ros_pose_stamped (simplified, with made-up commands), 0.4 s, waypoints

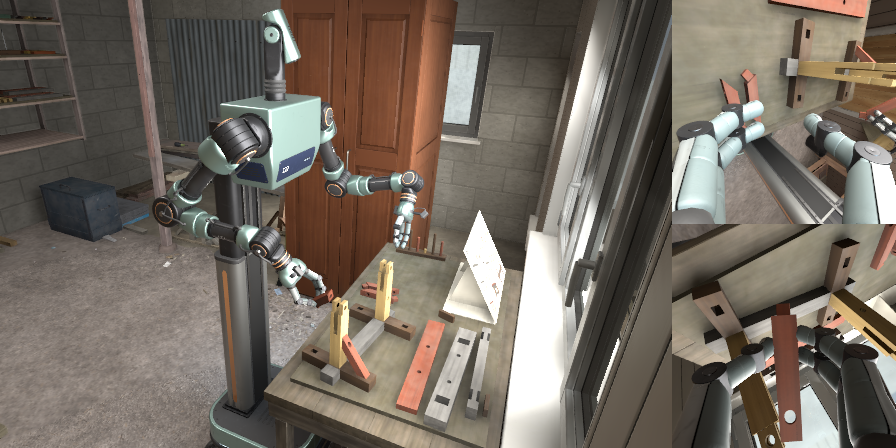R 286 -181 187, 55 27 -79, 18 89 42, 17, tips 0 -16 145, 12 18 147, -12 18 146. L 419 214 235, 2 -59 -81, -9 -81 59, 38, tips 0 28 145, 12 -28 147, -12 -27 147. Base. Camera 781 -1169 915, -37 84 -40, 91 41 3
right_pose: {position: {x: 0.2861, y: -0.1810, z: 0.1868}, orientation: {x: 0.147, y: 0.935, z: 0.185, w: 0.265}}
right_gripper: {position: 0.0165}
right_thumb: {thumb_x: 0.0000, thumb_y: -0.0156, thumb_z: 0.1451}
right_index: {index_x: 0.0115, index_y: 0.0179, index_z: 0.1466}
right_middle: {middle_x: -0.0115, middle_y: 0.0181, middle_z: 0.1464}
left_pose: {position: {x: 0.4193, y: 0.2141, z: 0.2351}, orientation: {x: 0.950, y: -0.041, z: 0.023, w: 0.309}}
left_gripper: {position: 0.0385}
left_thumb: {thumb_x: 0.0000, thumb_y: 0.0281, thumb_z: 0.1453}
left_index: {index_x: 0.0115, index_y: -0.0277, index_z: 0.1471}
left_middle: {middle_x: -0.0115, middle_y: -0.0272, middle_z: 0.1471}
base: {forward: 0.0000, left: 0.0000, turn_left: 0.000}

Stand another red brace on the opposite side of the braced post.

right_pose: {position: {x: 0.2827, y: -0.2253, z: 0.1495}, orientation: {x: 0.106, y: 0.948, z: 0.045, w: 0.296}}
right_gripper: {position: 0.0016}
right_thumb: {thumb_x: 0.0000, thumb_y: 0.0142, thumb_z: 0.1283}
right_index: {index_x: 0.0115, index_y: -0.0089, index_z: 0.1347}
right_middle: {middle_x: -0.0115, middle_y: -0.0067, middle_z: 0.1355}
left_pose: {position: {x: 0.4190, y: 0.2143, z: 0.2351}, orientation: {x: 0.950, y: -0.041, z: 0.023, w: 0.309}}
left_gripper: {position: 0.0384}
left_thumb: {thumb_x: 0.0000, thumb_y: 0.0282, thumb_z: 0.1453}
left_index: {index_x: 0.0115, index_y: -0.0281, index_z: 0.1470}
left_middle: {middle_x: -0.0115, middle_y: -0.0279, middle_z: 0.1470}
base: {forward: -0.0001, left: 0.0001, turn_left: 0.000}
